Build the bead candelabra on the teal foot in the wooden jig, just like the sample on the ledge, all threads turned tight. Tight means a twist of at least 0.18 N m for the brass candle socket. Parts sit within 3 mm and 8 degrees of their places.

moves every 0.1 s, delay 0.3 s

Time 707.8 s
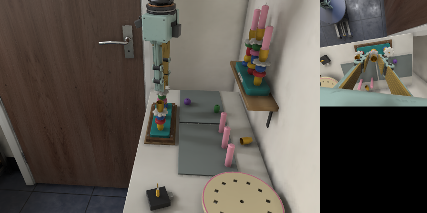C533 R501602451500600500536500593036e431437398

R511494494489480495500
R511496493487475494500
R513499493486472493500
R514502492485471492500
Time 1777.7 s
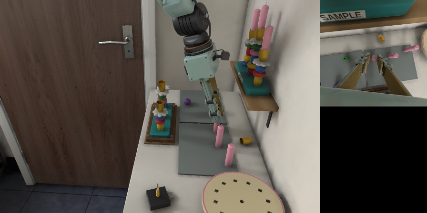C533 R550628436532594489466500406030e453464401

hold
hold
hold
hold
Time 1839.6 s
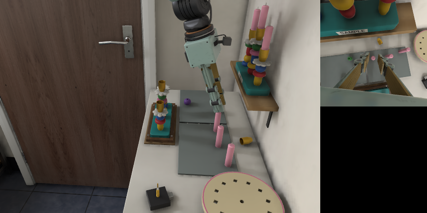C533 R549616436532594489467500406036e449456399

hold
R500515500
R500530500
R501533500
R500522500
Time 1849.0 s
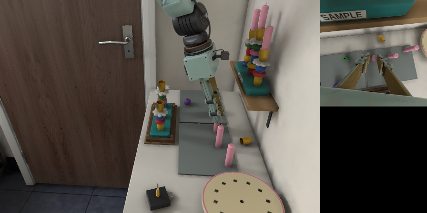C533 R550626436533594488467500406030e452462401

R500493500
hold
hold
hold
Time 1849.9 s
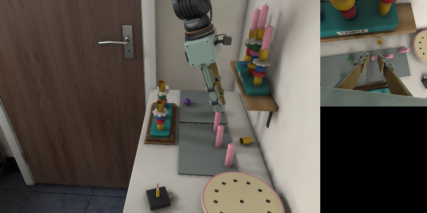C533 R549616436532594489467500406036e449457399

R500523500
R500510500
hold
hold
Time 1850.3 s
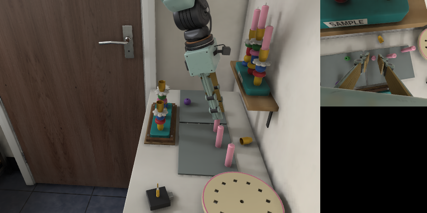C533 R550626436532594488466499406036e453464401

R500500500500500500478
hold
hold
hold
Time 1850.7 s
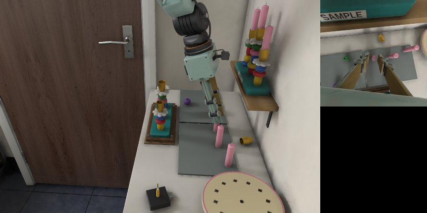C533 R550628436532594488467500406036e453464401

hold
hold
R500499500500500500493
R500500500500500500504
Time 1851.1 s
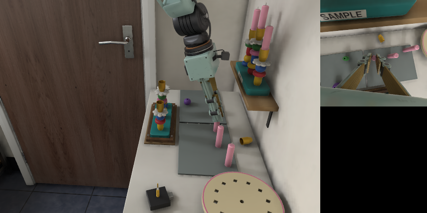C533 R550628436532594488467500406019e453464401

hold
R500500500
hold
hold
hold
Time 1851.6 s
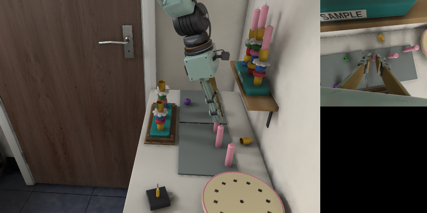C533 R550628436532594488467500406018e453464401

R500491500
R500484500
R499490500
R500504500
R501512500500500500500
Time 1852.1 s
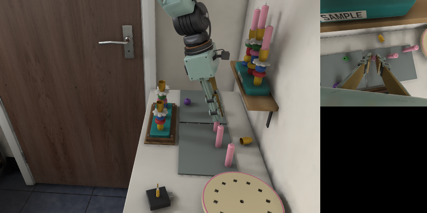C533 R550626436532594488467500406018e452462401

R501510500
R500506500
hold
hold
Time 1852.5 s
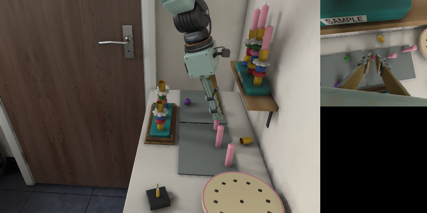C533 R550627436532594488467500406018e453464401

R500500500
R500501499500500500511
hold
R500500500
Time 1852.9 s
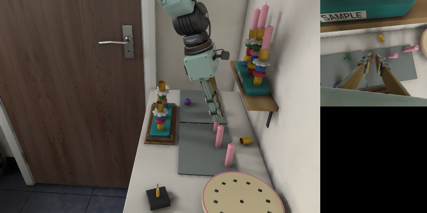C533 R550628436532594489467500406018e453464401

hold
hold
hold
hold
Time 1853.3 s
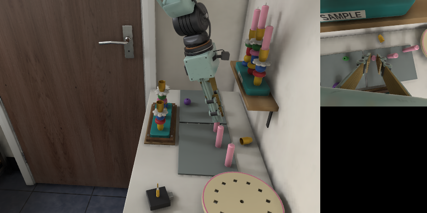C533 R550628436532594489467500406030e453464401

hold
hold
hold
hold
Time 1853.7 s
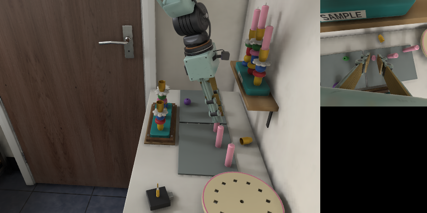C533 R550628436532594489467500406030e453464401

hold
hold
R500483500
R500468500500500500506
R499467500
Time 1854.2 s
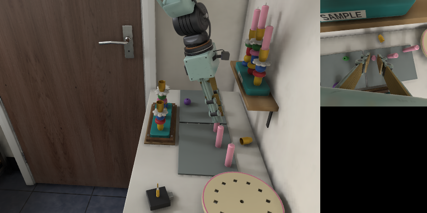C533 R550628436532594489467500406030e453464401

R500481500
R500493500
hold
hold
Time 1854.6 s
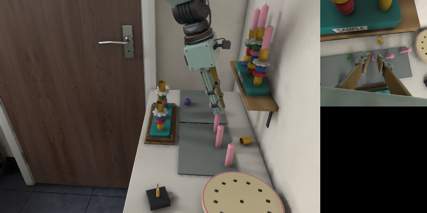C533 R549617436532594489467500406033e449457399

hold
hold
hold
R500515500
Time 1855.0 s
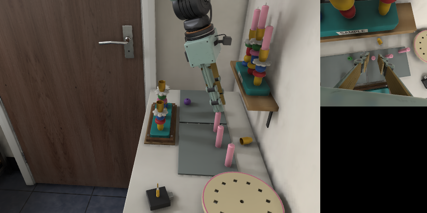C533 R549616436532594489467500406036e449457399

R500529500
R501533500
R500522500
R500510500
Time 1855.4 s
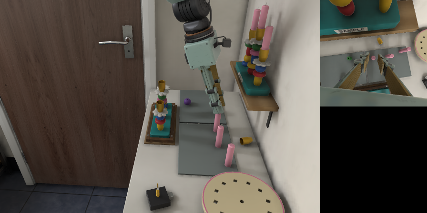C533 R550622436532594489467500406036e451460400

R499504500
hold
R500499500500500500478
hold
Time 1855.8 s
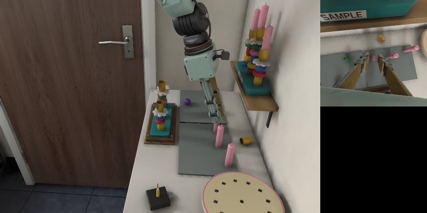C533 R550628436532594488467500406036e453464401

hold
hold
hold
hold
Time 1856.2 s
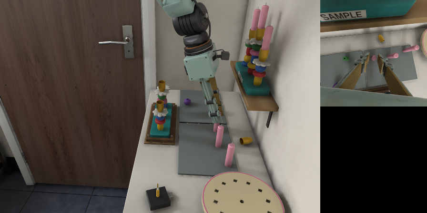C533 R550628436532594488467500406021e453464401

hold
R500500500500500500493
R500500500500500500504
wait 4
R500491500
R500484500
R499490500
R500504500
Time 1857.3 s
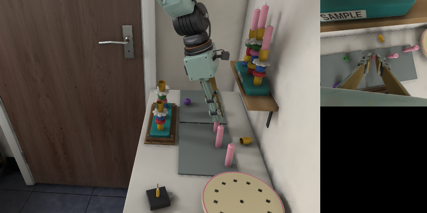C533 R550627436532594489467500406018e452463401

R501512500
R501510500
R500506501
hold
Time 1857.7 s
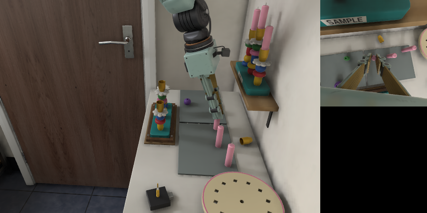C533 R549626436532594488467500406018e452463401

R499500500
hold
hold
hold
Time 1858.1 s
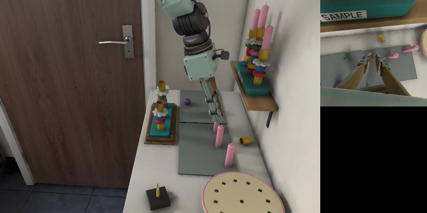C533 R549628436532594488467500406018e453464401

R500500500500500500511
hold
hold
hold
hold
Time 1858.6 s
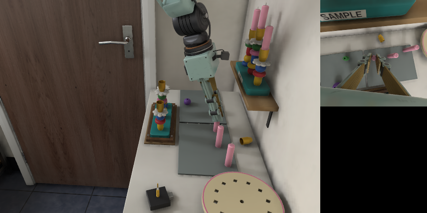C533 R549628436532594489467500406025e453464401

hold
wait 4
R500483500
R500467500500500500506
R499466500
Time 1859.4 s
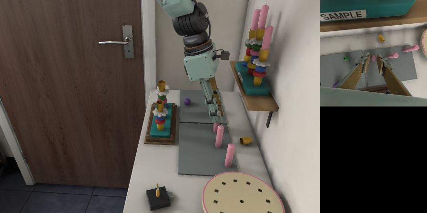C533 R549628436532594489467500406030e453464401

R500481500
R500494500
hold
hold
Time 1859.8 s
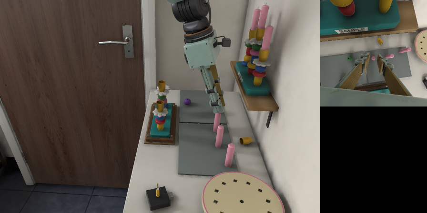C533 R549617436532594489467500406036e449457399

hold
hold
hold
R500515500
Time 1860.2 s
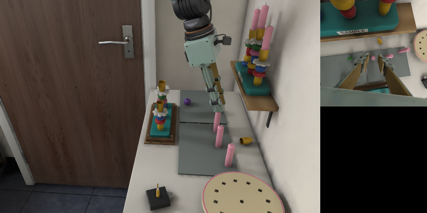C533 R549616436532594489467500406036e449456399

R500529500
R501533500
R500523499
R500510500
hold
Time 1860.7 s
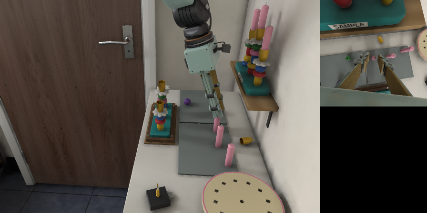C533 R549625436532594488467499406036e452462401

hold
R500500500500500500478
hold
hold
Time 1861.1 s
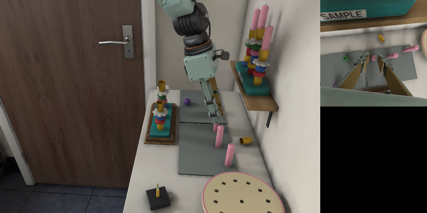C533 R549628436532594489467500406036e453464401

hold
hold
hold
R500500500500500500493
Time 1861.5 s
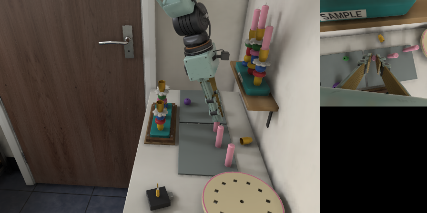C533 R549628436532594488467500406018e453464401

R500500500500500500504
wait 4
R500490500
R500483500
R499490500
R501505500
R502512500500500500500
R501510500
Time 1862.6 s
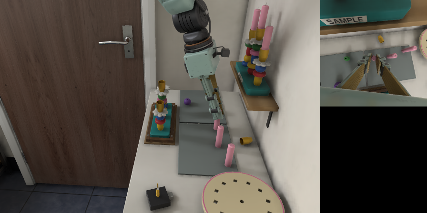C533 R549623436532594489467500406018e451461400

R500506500
hold
hold
hold
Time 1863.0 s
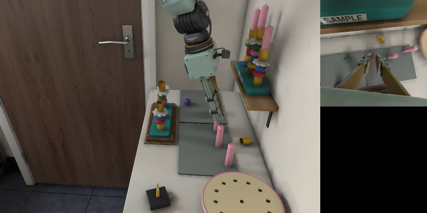C533 R550628436532594489467500406018e453464401

R500501499500500500511
hold
hold
hold
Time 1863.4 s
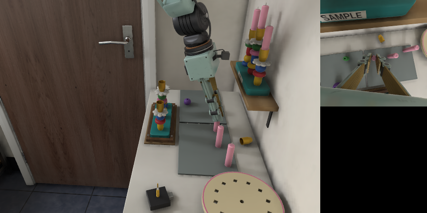C533 R550628436532594489467500406019e453464401

hold
hold
R500483500
R499467500500500500506
R498466500
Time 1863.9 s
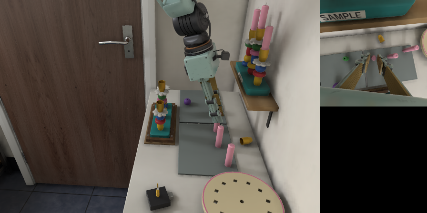C533 R550628436532594489467500406030e453464401

R500481501
R500494501
R500497500
hold
